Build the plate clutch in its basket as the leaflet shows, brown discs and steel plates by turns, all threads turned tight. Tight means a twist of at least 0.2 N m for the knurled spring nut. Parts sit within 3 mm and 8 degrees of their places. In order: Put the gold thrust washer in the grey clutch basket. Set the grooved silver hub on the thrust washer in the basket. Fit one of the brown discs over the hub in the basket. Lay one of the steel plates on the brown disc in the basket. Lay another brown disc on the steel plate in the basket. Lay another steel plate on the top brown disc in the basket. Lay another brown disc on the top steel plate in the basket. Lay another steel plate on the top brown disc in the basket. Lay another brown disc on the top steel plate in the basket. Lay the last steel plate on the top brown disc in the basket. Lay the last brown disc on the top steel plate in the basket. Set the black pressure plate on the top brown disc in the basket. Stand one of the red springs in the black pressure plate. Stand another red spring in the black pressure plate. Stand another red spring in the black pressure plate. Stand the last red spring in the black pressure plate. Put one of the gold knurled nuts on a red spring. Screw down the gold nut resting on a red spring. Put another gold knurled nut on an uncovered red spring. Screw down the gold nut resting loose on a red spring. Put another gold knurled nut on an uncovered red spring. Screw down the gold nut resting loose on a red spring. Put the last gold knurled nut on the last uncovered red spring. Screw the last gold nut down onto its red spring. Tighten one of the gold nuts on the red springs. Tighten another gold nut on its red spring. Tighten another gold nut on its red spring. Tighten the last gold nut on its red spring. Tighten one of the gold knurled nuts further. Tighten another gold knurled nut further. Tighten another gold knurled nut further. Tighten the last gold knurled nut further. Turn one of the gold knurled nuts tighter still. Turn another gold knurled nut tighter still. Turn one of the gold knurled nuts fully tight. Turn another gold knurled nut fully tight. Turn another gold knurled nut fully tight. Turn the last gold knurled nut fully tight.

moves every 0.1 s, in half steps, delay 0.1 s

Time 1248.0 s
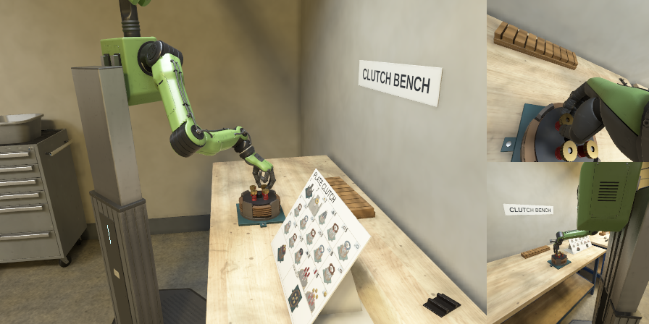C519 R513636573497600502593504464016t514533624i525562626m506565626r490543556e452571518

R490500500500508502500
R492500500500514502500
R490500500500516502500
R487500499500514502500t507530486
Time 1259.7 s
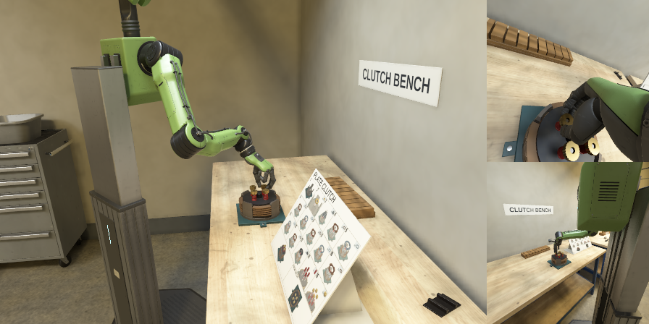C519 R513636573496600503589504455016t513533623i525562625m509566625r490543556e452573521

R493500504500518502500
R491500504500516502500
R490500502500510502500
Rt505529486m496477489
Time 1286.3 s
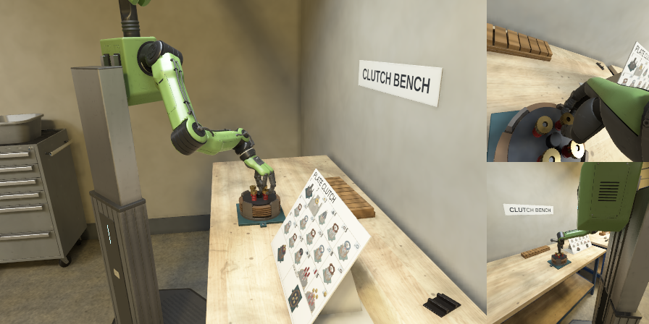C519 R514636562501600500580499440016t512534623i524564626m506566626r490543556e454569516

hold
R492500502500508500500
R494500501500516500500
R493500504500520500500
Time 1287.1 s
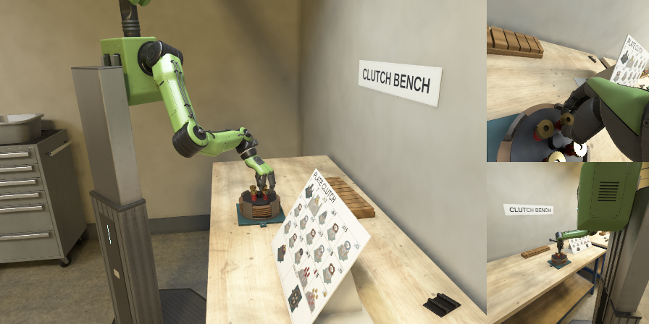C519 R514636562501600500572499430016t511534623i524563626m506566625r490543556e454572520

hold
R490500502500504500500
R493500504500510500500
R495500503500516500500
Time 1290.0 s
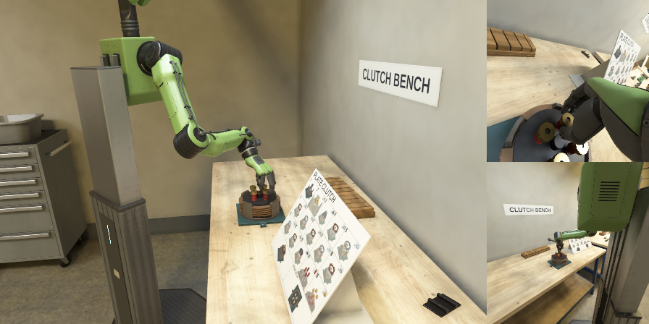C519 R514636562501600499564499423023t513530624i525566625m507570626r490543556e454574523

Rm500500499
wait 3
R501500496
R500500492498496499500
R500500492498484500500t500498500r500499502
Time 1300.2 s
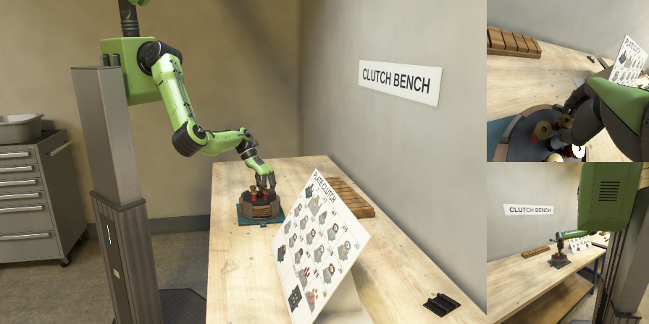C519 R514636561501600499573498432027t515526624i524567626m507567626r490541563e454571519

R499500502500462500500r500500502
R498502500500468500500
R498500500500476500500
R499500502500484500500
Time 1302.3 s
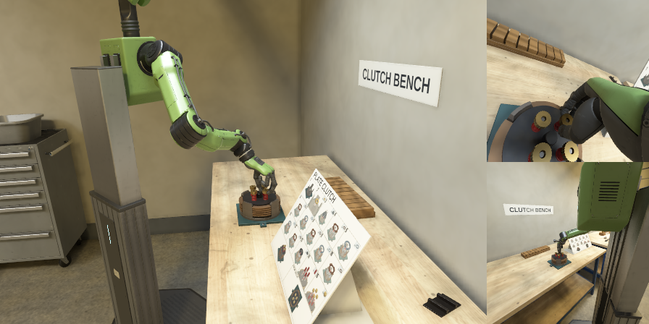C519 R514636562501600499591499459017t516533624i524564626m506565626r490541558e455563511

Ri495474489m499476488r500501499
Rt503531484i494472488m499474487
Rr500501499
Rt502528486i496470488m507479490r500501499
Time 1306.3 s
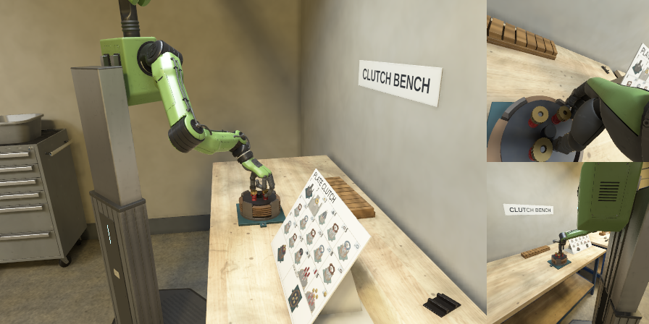C519 R512638560499600499585500448046t516509625i524571625m506567625r490540566e453566513

Rt496511500
Rt496513499i499487497
Rt495515499i499486497
Rt495517498i498485497
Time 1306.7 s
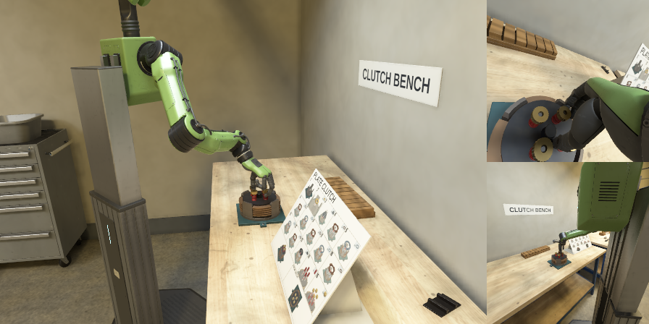C519 R512637560499600499585500448042t517513625i524572626m506567625r490540566e453566513

Rt494516498i498484497
R496496499t494514497i498484496
R496494499t493511497
R499490502500496498500t493509497i498483495
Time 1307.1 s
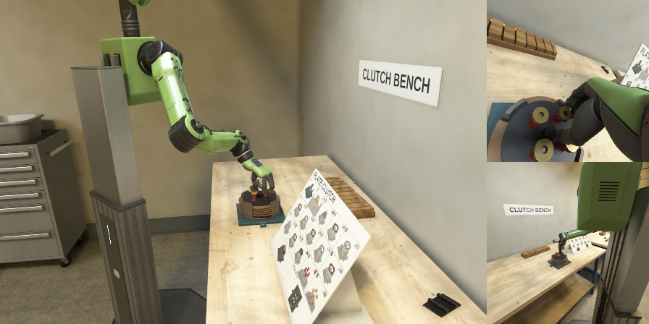C519 R512637560499600499585500448029t517525624i524571626m506567625r490540566e453566513

R503482503501496496500t493508498
R504474507500494494500i498483495
R504468509500492494500t497498500i499484495
R507470511500490494500t503495502
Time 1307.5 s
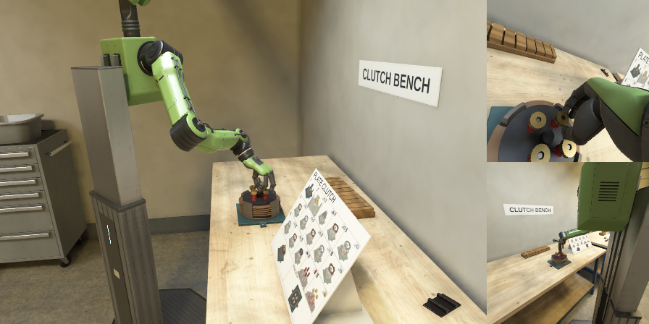C519 R513635560501600498586498449019t510533622i523567625m506567625r490540566e454564512

R509474510499490494500t504494502
R505486505i500504501
Ri501512504
Rt501499500i501512504
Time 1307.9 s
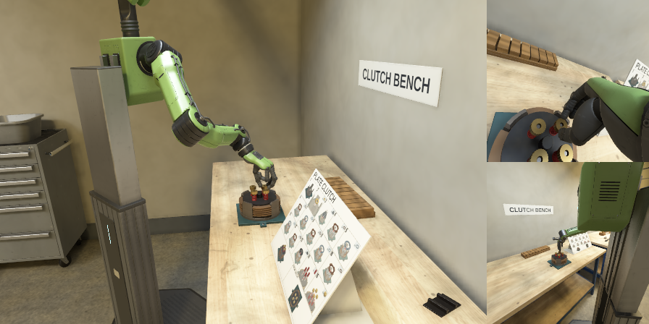C519 R515630561504600498589495454020t514527624i523557622m506567625r490540566e457561511

Rt501499500i501507502
R500498500t501497500i500505500m500503500
R500498500
Rt500498500i500502500m500502500
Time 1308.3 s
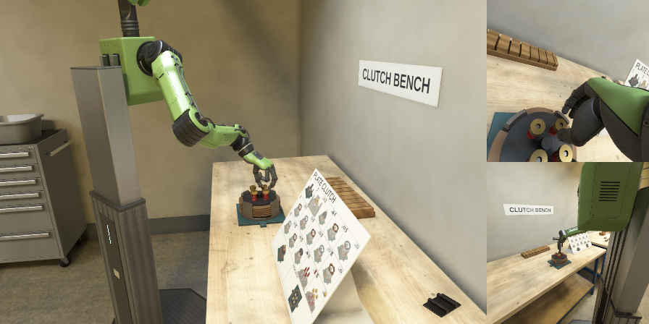C519 R515630561504600498589495454028t515525624i524568625m506569625r490540566e457561511

hold
hold
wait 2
Rt500508499i500497500m500496499
Rt500501500i500501500m500499500
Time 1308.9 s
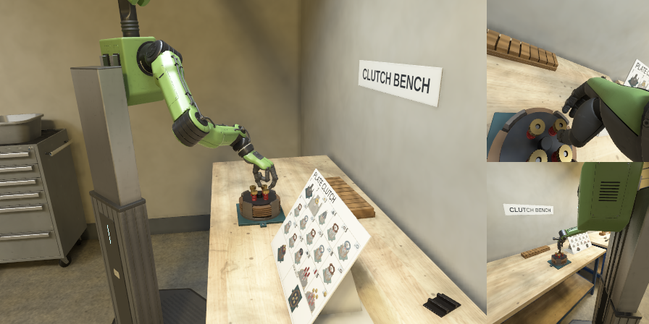C519 R515630561504600498589495454031t515524624i524569625m506570625r490540566e458561511

Rt501511498i499495499m500495499r500500499
Rt500498500i500499500m500500501r500500501
Rt500497501r500500501
hold
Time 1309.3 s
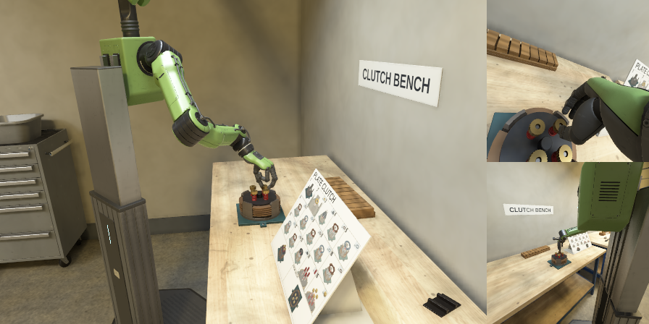C519 R515630561504600498589495454020t516531623i523566625m506566625r490540565e458561511

hold
hold
R500508500500496502500
R500518500501492504500
R500526500503492503500
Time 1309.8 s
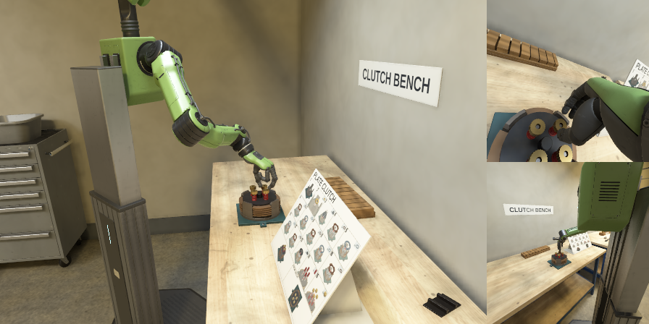C519 R515631561504600498589495455026t515526625i524567625m506567626r490540566e457561511

R500526500503496503500
R500518500
hold
hold
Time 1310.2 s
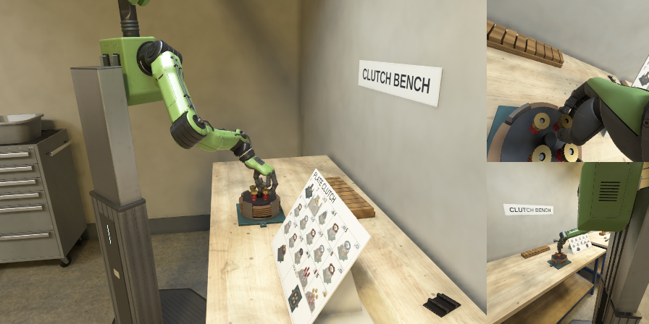C519 R515636561502600499591498458026t515526625i524567625m506567626r490540566e456563511

Rt500505500i500497500m500495500
Rt500506500i500496500m500494500
Rt500506500i500496500m500494500
Rt500502499i499500500m500498499
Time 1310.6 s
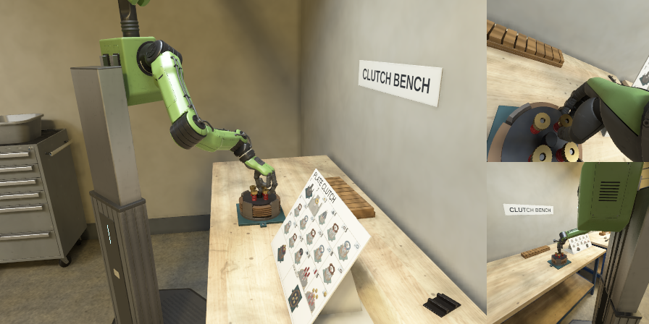C519 R515636561502600500591498458021t515528625i524564625m506564626r490540566e455563511

Rt501512496i499496499m500494497r500500498
Rt502523492i499490497m499489495r500500497
Rt503529489i499487496m499486494r500500497
Rr500500497
Rt502528489i498487496m500487494r500500497
Rr500500497
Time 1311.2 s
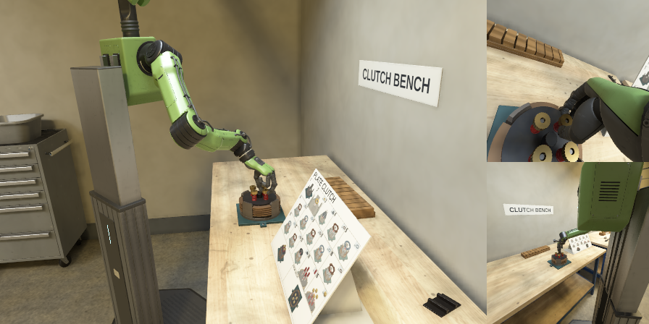C519 R515636561502600500591498458017t516530624i524563625m505562625r490540563e455563511

Rr500500497
R498500500
R492500502500500502500t501528489r500501497
R487500505t502531487i497486494m500485493
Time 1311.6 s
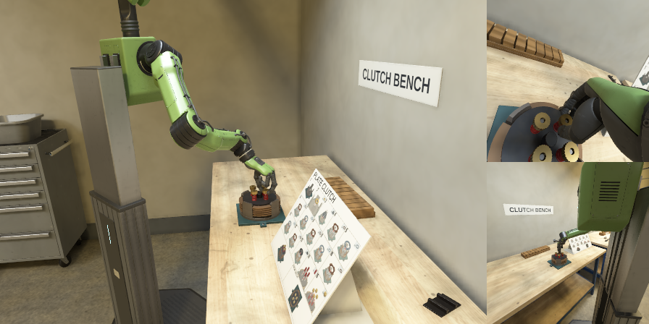C519 R515636561502600500591498458017t516530624i524563625m506562625r490540559e455563511

R487500505i497484494
Rt502532486i497481493m499481491r500501499
R491500504500506500500
R491500504500514500500i496479492m500480491r500501499
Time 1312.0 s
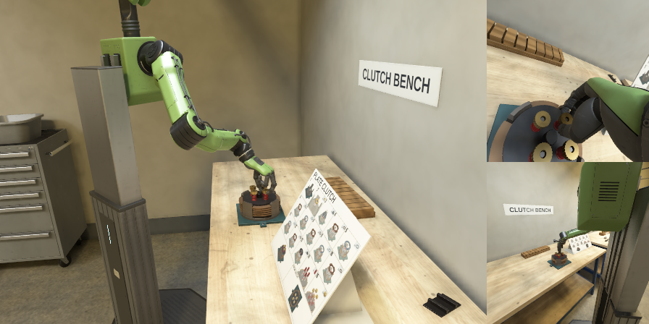C519 R514636561501600500590499457017t517533624i525565626m506564626r490542557e455563511

R490500502500520500500r500501499
R490500502500526500500
R491500504500528502500
R491500506500528500500
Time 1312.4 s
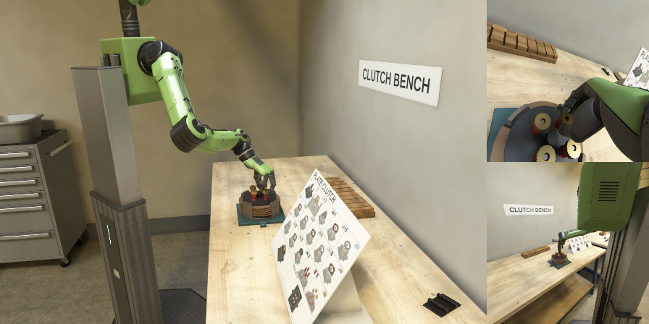C519 R514636561501600500584499446016t516534624i525565626m507565626r490543556e454567514

R491500506500528500500
R491500504500528500500t504530486m497478489
R491500504500528500500
R488500503500528500500t507529487m498477489
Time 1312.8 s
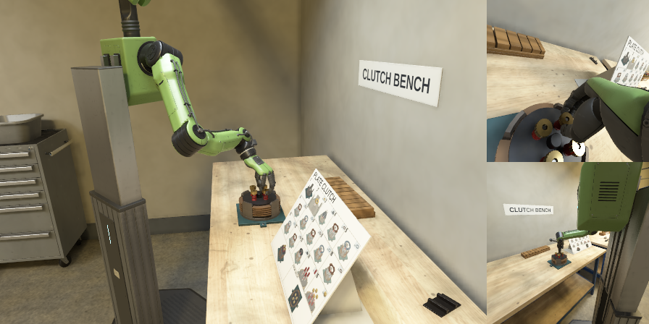C519 R514636562501600500572499430016t512534623i525565625m507566626r490543555e454572519

R488500503500522500500
R488500503500516500500
R488498503500510500500t510528487i495478491m502480490
hold
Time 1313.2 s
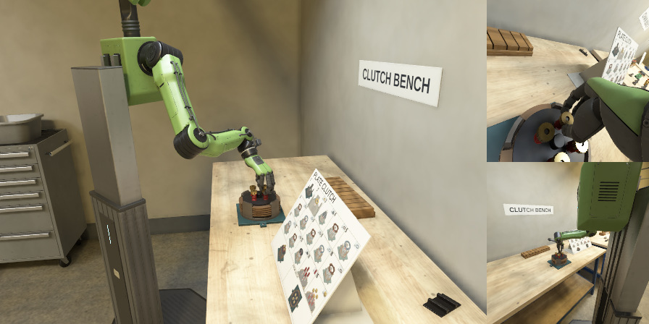C519 R514636562501600500561499421014t511535623i525565625m503563625r490543555e454575523

hold
hold
R496498501500500500500
hold
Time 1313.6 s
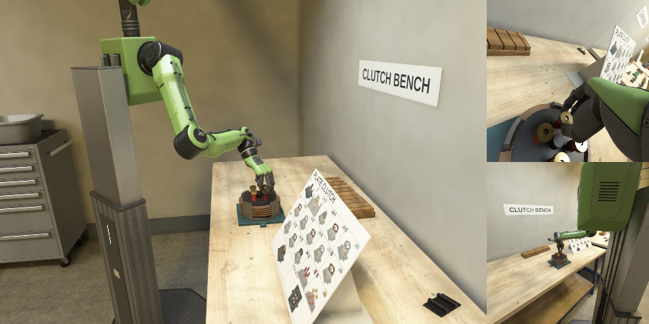C519 R513636561501600499559499420014t513535623i525567626m505562625r490543555e454575523

Rt508529486i496476490m500485492
hold
hold
R499500502500500500500t507530486i498476491m499487494
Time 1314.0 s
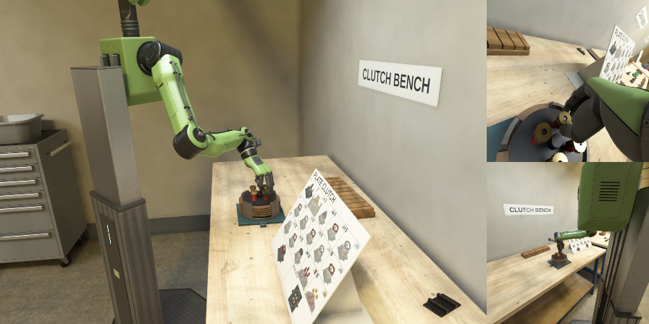C519 R513636561501600499560498420014t515534624i523566625m506560624r490543555e454575523

hold
hold
R501498504
Rt506530486i494474490m500493497
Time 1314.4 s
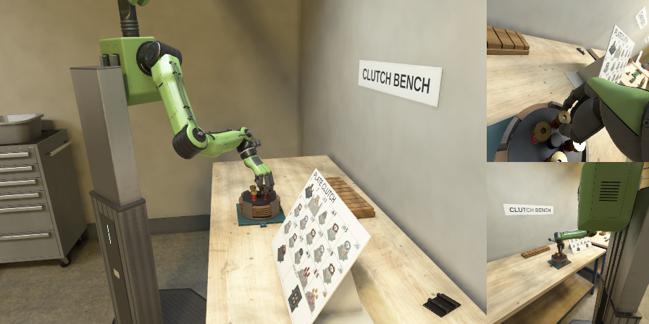C519 R513636561501600499560498420012t516534623i526566626m506555623r490543555e454575523

R500500502500500500500
hold
hold
Rm500495497
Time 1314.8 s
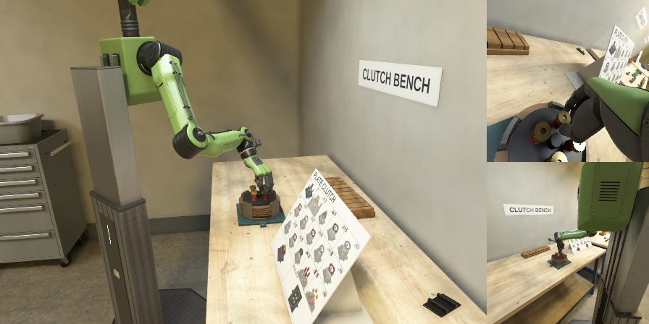C519 R513636561501600499560498420012t516534623i522567626m506555623r490543555e454574523

hold
Rt504530486m500498499
hold
Rt502520492i500482494m500499500
Rt501505499i500496499
Rt500499500i500501500m500501500
Rt500498500i499502500m500502500
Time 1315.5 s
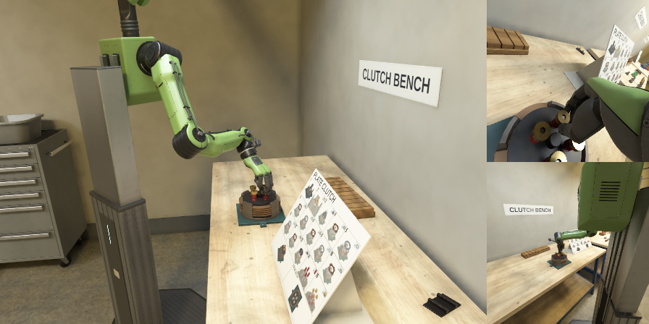C519 R513636561501600499559498420013t517533624i521568626m506554622r490543555e454574523

Rt500497500i499503500m500504500
Rt500497500i499503500m500504500
R502500501m500504500
Ri500499500m500503500
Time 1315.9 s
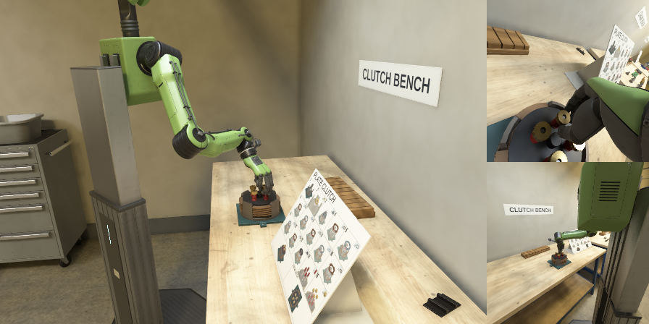C519 R513636561501600499559498420019t517530624i520572626m505557622r490543555e454575523

Ri501496500m500503501
hold
hold
R500488502498500499500
R501474504t500495500i500501500m501507501r500499502
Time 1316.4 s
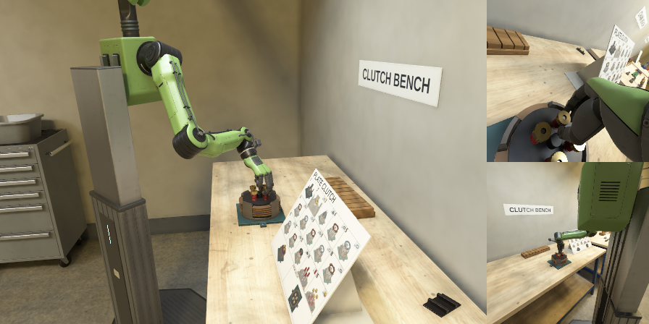C519 R513636561501600499559498420020t516529624i521569626m505560622r490543555e454574523

R505462503495498495500t499486500i501511499m501520501r500499505
R508454498494494493500t499481501i502518499m501523502r500499505
R507442496492488494500i502513499m500516501r500499505
R503434497490482494500i502505500m500506501r500499505
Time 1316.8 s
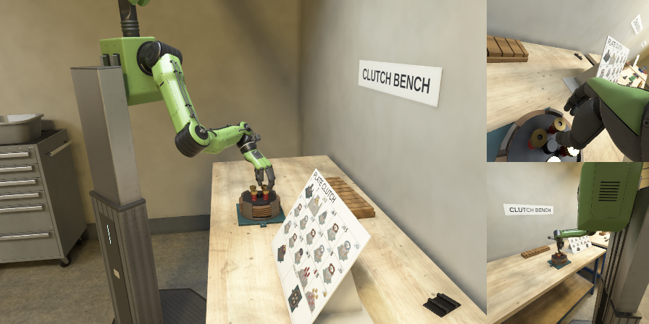C519 R514629561505600496561494421047t516517624i522580626m506578624r490542560e457572521

R500432502490480494500r500499505
R499434502490480494500
R497446503490482494500
R497460503493486498500
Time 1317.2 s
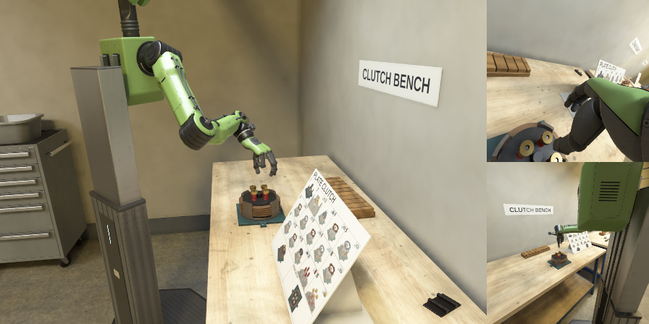C519 R515615561511599490570485431060t515509625i523585625m506584625r490540566e462564516

R497480503
hold
R500498500500500500500
hold
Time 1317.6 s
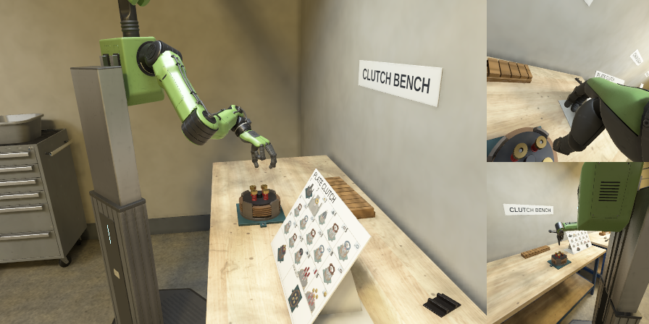C519 R514610561513598487574482436060t515509625i524585625m506584625r490540566e464561514

hold
hold
hold
hold
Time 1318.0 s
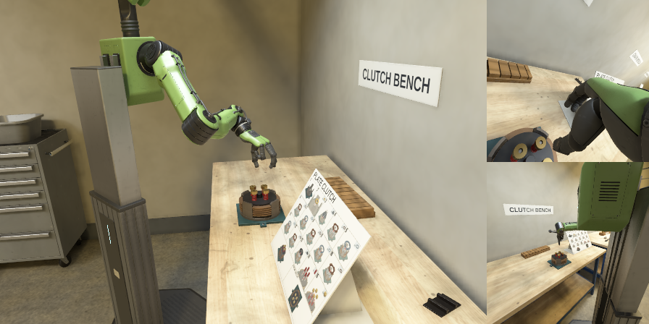C519 R514610561513598487574482436060t515509625i524585625m506584625r490540566e464560514

hold
hold
hold
hold
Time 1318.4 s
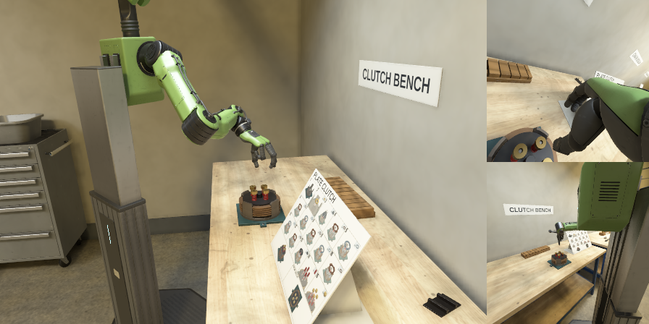C519 R514610561513598487574482436060t515509625i524585625m506584625r490540566e464560514

done
